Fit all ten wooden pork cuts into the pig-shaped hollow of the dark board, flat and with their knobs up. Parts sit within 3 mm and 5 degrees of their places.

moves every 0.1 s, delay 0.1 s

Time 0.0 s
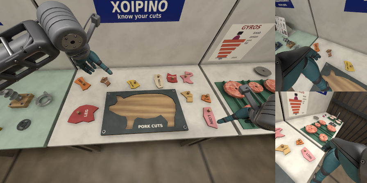C555 R592601290486598515596509527096t515488623i521606624m504606625r487607622e629525207 L460579335541591510578471445096t515512623i521394624m504394625r487393622e390552264 E497555

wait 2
Li501500500r500511501
Li502500500m501500500r500542494
Lm502500500r502564467
Li502500500r503553447
hold
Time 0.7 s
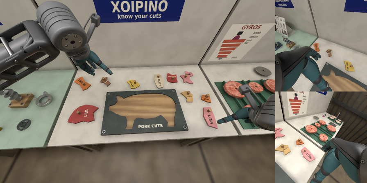C555 R592601290486598515596509527096t515488623i521606624m504606625r487607622e629525207 L460579335541591510578471445096t515512623i523395624m505394625r488435615e390552264 E497555

Lr501503475
Lr500500492
Lr500499496
Lr500500498
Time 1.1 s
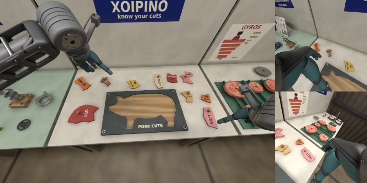C555 R592601290486598515596509527096t515488623i521606624m504606625r487607622e629525207 L460579335541591510578471445096t515512623i524395624m506394625r490460568e390552264 E497555

Le501508503
hold
hold
hold
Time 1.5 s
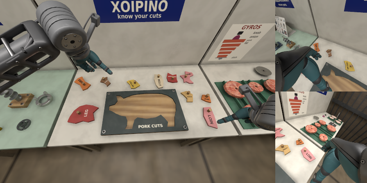C555 R592601290486598515596509527096t515488623i521606624m504606625r487607622e629525207 L460579335541591510578471445096t515512623i524395624m506394625r490460566e390554264 E497555

hold
B500499499
B500494495
B500486489
B500478483
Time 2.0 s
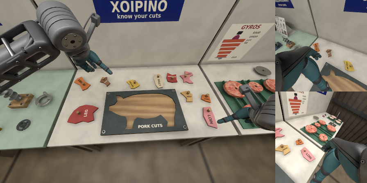C555 R592601289486598515596510527096t515488623i521606624m504606625r487607622e629525207 L461579336541591510578471445096t515512623i524395624m506394625r490460566e391554265 E497555

B500470478
B501463472
B502456467
B503450462
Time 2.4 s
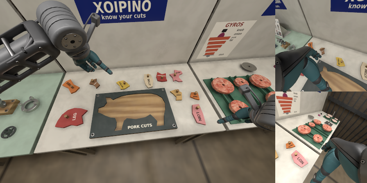C555 R597600286486598515596509527096t515488623i521606624m504606625r487607622e634524204 L466578333541591509578471445096t515512623i524395624m506394625r490460566e395553262 E497555

B505444458
B507439454
B509435451
B512432449
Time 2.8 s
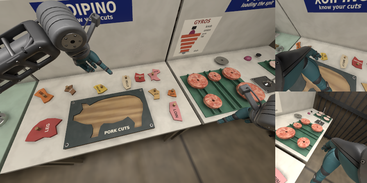C555 R601602286486598515596509526096t515488623i521606624m504606625r487607622e638527203 L470580333541591509578471444096t515512623i524395624m506394625r490460566e399556263 E497555

B516431447
B519430446
B521430446
B524431446
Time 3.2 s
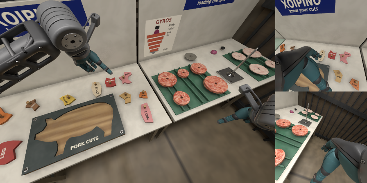C555 R600598287486598515596509526096t515488623i521606624m504606625r487607622e636523203 L469576334541591509578471444096t515512623i524395624m506394625r490460566e398551264 E497555

B526434447
B527437449
B528442452
B529447455
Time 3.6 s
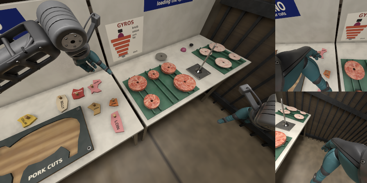C555 R600600286486598515596509526096t515488623i521606624m504606625r487607622e635524202 L468578333541591509578471444096t515512623i524395624m506394625r490460566e397553263 E497555

B528453459
B526459463
B523465468
B520471473
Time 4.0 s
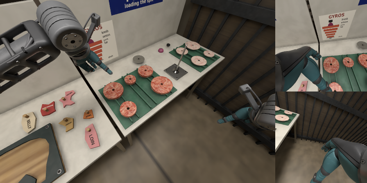C555 R598602293486598515596509527096t515488623i521606624m504606625r487607622e635527210 L467580339541591509578471445096t515512623i524395624m506394625r490460566e396555268 E497555

B516478479
B512484484
B508490490
hold
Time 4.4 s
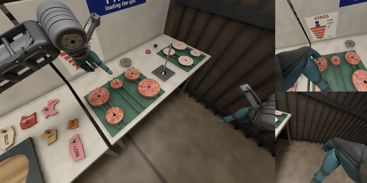C555 R595600287486598515596509527096t515488623i521606624m504606625r487607622e632524204 L464578333541591510578471445096t515512623i524395624m506394625r490460566e393553262 E497555

hold
hold
hold
hold
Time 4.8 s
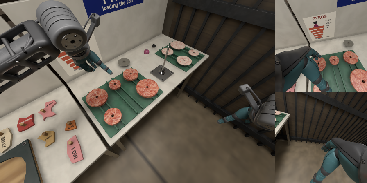C554 R593599290486598514596510528096t515488623i521606624m504606625r487607622e630523208 L461577335541591510579471446096t515512623i524395624m506394625r490460566e391552264 E497555

hold
hold
hold
E507499
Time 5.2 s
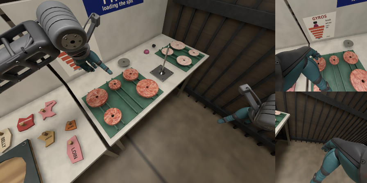C554 R593599290486598515596509528096t515488623i521606624m504606625r487607622e630523208 L461577335541591510579471446096t515512623i524395624m506394625r490460566e391552264 E497555

E527497
E556494
E588491
E617489
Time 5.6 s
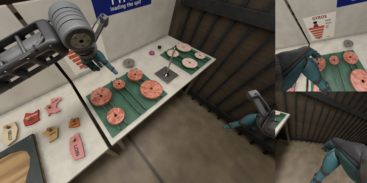C554 R597600282487598515597509522096t515488623i521606624m504606625r487607622e630524198 L468578334541591507575471441096t515512623i524395624m506394625r490460566e394553267 E502554

E641486
E656485
E663484
E660484
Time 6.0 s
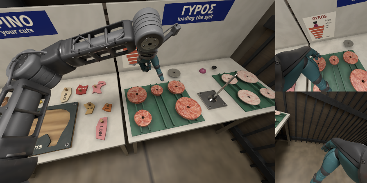C552 R607600231496598520596509475096t515488623i521606624m504606625r487607622e597525142 L516578338540591488540471413096t515512623i524395624m506394625r490460566e420553312 E533551

E649485
E628487
E601490
E567493
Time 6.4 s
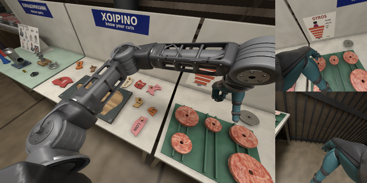C548 R583601163509598518560509420096t515488623i521606624m504606625r487607622e519525099 L579579303524591465477471407096t515512623i524395624m506394625r490460566e488554343 E570547

hold
hold
hold
hold
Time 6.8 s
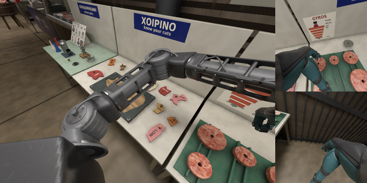C547 R562602141514598515534509406096t515488623i521606624m504606625r487607622e483526099 L599580276512591460451471418096t515512623i524395624m506394625r490460566e523555341 E583546

hold
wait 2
L499503507500501500500t500489501i500515501m500512500
L497507517501503499500
L495513529501506498500t500487501i500513500m500512500
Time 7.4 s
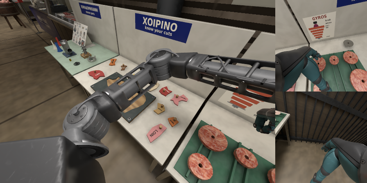C546 R561602141514598515533509406096t515488623i521606624m504606625r487607622e481526099 L599580276512591460449471419096t515510624i524398625m506396625r490460566e524555342 E583546

L493517539502508497500t500488500i500510500m500512500
L491522550502510497500t500487500i500512500m500512500
L489525557502511496500t500488500i500511500m500512500e454517536
L489528560502511496500t500490500i500504500m500506500e450517533
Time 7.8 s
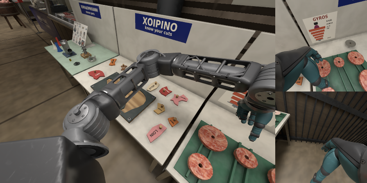C546 R561602141514598515533509406096t515488623i521606624m504606625r487607622e481526099 L597587292511591461440475424064t515494624i524416626m506413625r490460566e513561353 E583546

L489528560502512496500t500496500i500503500m500505500e449517528
L489528560502512496500t500497500m500504500e449517523
L489528561502512495500t500498500i500503500m500502500e450514518
L489529560501511495500t501486498i499508499m500507498r500500498e453510513
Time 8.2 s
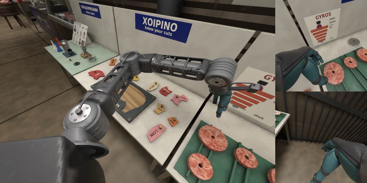C546 R561603140514598515534509406096t515488623i521606624m504606625r487607622e482527098 L591600317510592462427481435048t515485624i524422626m506421625r490460566e490570365 E583546

L489529560501511496500t500496500i500503500m500503500r500500499
L489529560501511496500t500502500i500498500m501500500r500500501
L489530560501512496500r500500501
L489530559501512495500m500498500
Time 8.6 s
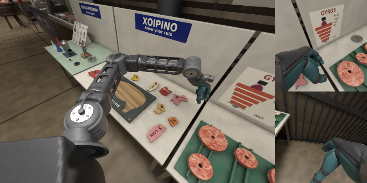C546 R561603140514598515534509406096t515488623i521606624m504606625r487607622e482527098 L587612342509592461416486448038t515479624i524426625m506425625r490460565e472574369 E583546

L490531559501511495500
L490532559501511496500
L490533558501512496500
L490534557500512495500
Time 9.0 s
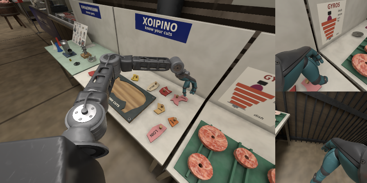C546 R561603140514598515534509406096t515488623i521606624m504606625r487607622e482527098 L582625367509591460408492462046t515484624i524423625m506423625r490460566e465575369 E583546

L490536554500511495500
L491534546500509496500
L494530536501507497500
L496524523501504498500
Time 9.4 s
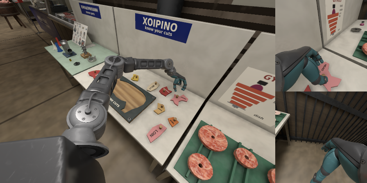C546 R561603140514598515533509406096t515488623i521606624m504606625r487607622e482527098 L578640389508590458403498477046t515484624i524423625m506423625r490460566e470579369 E583546

L498519512500503499500
L499510505
hold
hold
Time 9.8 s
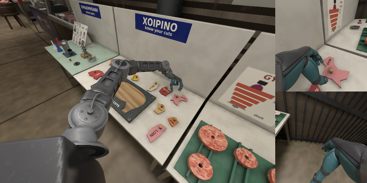C546 R561603140514598515533509406096t515488623i521606624m504606625r487607622e482527098 L577648396508590458402500482046t515484624i524423625m506423625r490460566e476582368 E583546

L500500500
L500502499t500494500i500505500m500505500
L503508494
L505514487i500505500e502499500
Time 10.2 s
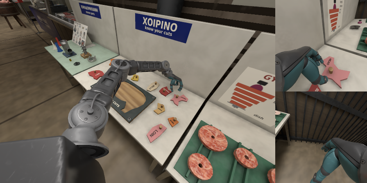C546 R561603140514598515533509406096t515488623i521606624m504606625r487607622e482527098 L577648395508590458402500482041t515481624i524425625m506425625r490460566e476582368 E583546

L506518484t500496500i500505500m500505500
L506517485t500496500i500505500
L504515488i500505500m500504500
L502510491t500496500i500505500m500505500
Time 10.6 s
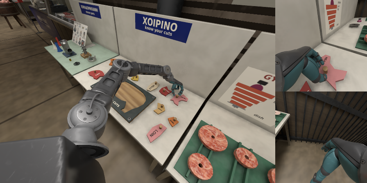C546 R561601141514598515533509406096t515488623i521606624m504606625r487607622e481526099 L581654390507590458402500482030t515476624i524431625m506431625r490460566e478581369 E583546

L501505496t500496500i500505500
Lt500496500i500505500m500505500
Lt500496500i500505500m500504500
Lt500496500i500505500m500505500
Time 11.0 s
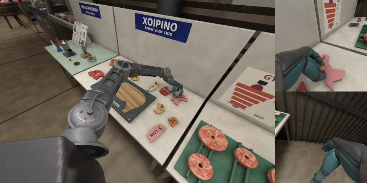C546 R561602141514598515533509406096t515488623i521606624m504606625r487607622e481526099 L582656388508590458402500482020t515472624i524437625m506436625r490460566e479582369 E583546

Lt500496500i500505500m500505500
Lt499496500i500505500m500504500
Lt499498500i500506500m500505500
Lt500501499i500501499m500505500
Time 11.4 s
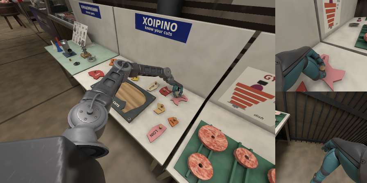C546 R561602141514598515533509406096t515488623i521606624m504606625r487607622e481526099 L582656388508590458402500482012t515468625i524442626m506441625r490460566e479582369 E583546

hold
Lt500498499i499501499m500499500
Lt500491499i499505500m500500499r500500499
Lt501486497i499508498m500502498r500500497
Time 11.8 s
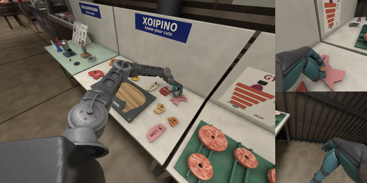C546 R561602141514598515533509406096t515488623i521606624m504606625r487607622e481526099 L582656388508590458402500482012t515470624i524443625m506444625r490460566e479582369 E583546

Lt501485496i499509497m500505498
Lr500500497
L500497499t501491498i498506498m500504499r500500497
L500494499i498506498
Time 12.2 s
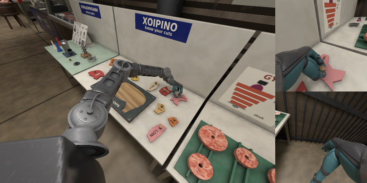C546 R561602141514598515533509406096t515488623i521606624m504606625r487607622e481526099 L582655388507590458402500482009t515468624i525444626m506444625r490460562e478582369 E583546

L500490500r500500497
L500486501r500500497
L500482501
L500481500t501489497i498507498r500499497
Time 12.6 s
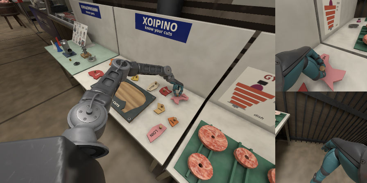C546 R561602141514598515533509406096t515488623i521606624m504606625r487607622e481526099 L582651388507590458402500482009t515468625i524444626m507444625r490460559e477581369 E583546

L500488500t502488497m499505498
Lt502487496i498508497m499505497
Lr500499499
L500500500r500498499
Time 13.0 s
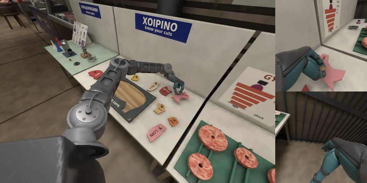C546 R561602141514598515533509406096t515488623i521606624m504606625r487607622e481526099 L582647388508590458402500482009t515468625i523444626m506444625r490459557e476579370 E583546

L499499500500499500500m500505498
L494494502500496500500
L487489505500492500500
L478488509500486500500
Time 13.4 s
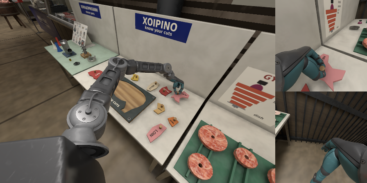C546 R561601141514598515533509406096t515488623i521606624m504606625r487607622e481526099 L580645389509590458402500479009t515468624i524444626m506444625r490457556e474579370 E583546

L470489510500481500500
L463491512500477500500
L460492513500475501500
L458493513500474501500
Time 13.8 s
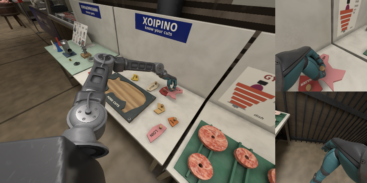C546 R561602141514598515533509406096t515488623i521606624m504606625r487607622e481526099 L567641393520591463412500452009t515468624i524444626m506444625r490457556e457574370 E583546

L458494513500473500500
L458495513500473500500e463483489
L459495513499473500500e467486488
L459495513499472500500e469489487
